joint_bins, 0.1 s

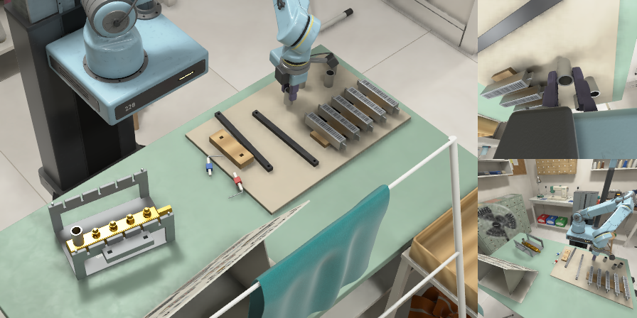R joints -70 56 -74 108 38 79 52, 498 202 63, 0 0 -100, -98 20 0, 22. Torso joints 518. Camera 1408 -803 1369, -48 45 -75, 66 75 3

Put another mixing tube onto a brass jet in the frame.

131 122 124 127 119 132 125 0 127
